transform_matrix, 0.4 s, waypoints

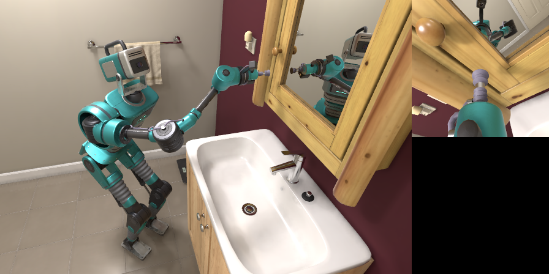R 584 218 1249, 69 72 -1, 61 -60 -52, 40. Camera 818 -727 1645, -37 71 -60, 88 48 3
matrix: 0.380 0.614 0.692 0.584 -0.353 -0.596 0.722 0.218 0.855 -0.518 -0.009 1.249; gripper: 0.040

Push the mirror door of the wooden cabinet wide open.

matrix: 0.401 0.581 0.708 0.608 -0.406 -0.580 0.706 0.243 0.821 -0.571 0.004 1.252; gripper: 0.000
